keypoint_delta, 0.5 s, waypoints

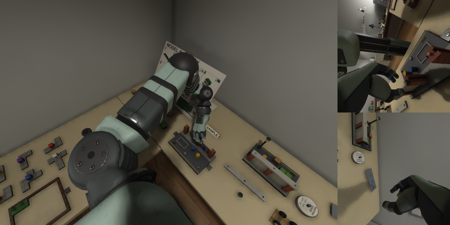R 577 459 -108, 43 88 -19, 42 -1 91, 15, tips 13 20 105, 13 59 105, 5 36 63, -9 34 55. L 152 625 325, 35 88 -32, 55 8 83, 26, tips 12 -20 104, 20 -59 105, 6 -58 105, -8 -34 55. Base. Head 50 53. Camera 1570, 0 80 60, 100 0 0

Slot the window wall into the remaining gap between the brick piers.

R500500500502500505498500497t500500500i500499500m500500500r500500500 L451489514501500579554501555t500500500i500500500m500500500r500500500 B500500500 E499500
